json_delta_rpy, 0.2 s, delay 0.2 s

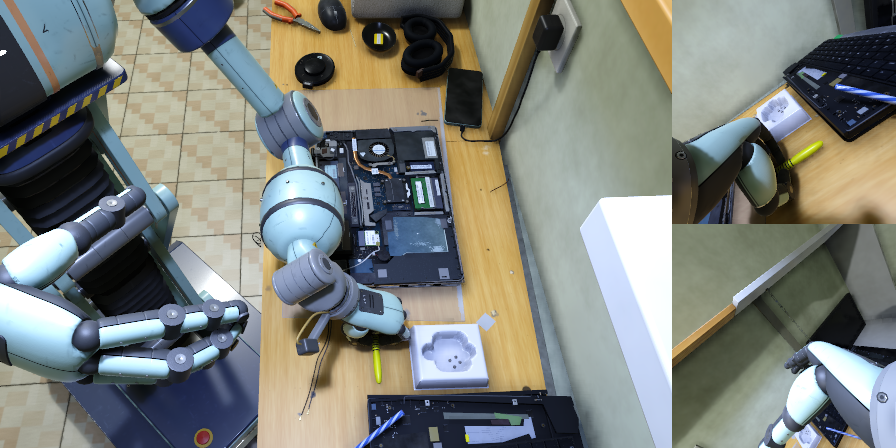R 506 -37 493, 7 94 -32, 99 -10 -8, 96, tips 15 -12 123, 21 106 124, 4 106 125, -13 107 122. L 545 179 -5, 1 0 -100, -71 -70 0, 1, tips 18 -34 106, 19 -57 107, 7 -43 68, -10 -40 60. Camera 707 -103 814, -36 41 -84, 74 67 1

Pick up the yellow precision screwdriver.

{"left": {"position": {"x": 0.2, "y": -0.1, "z": 3.8}, "rotation": {"roll": -0.4, "pitch": -0.4, "yaw": 0.0}, "grip": 0.00}}
